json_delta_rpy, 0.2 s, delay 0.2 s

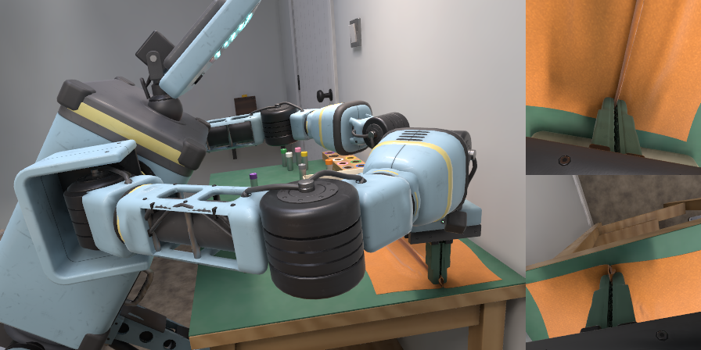R 589 -269 814, -1 0 -100, -100 5 1, 2. L 593 -62 814, 0 0 -100, -100 5 0, 2. Base. Camera 281 -805 1178, 7 96 -27, 99 -10 -11

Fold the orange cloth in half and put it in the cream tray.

{"right": {"position": {"x": -0.2, "y": -0.9, "z": 18.0}, "rotation": {"roll": 0.0, "pitch": -1.2, "yaw": 0.4}, "grip": 0.00}, "left": {"position": {"x": 0.0, "y": 0.3, "z": 17.2}, "rotation": {"roll": 0.0, "pitch": -0.8, "yaw": 0.3}, "grip": 0.05}}
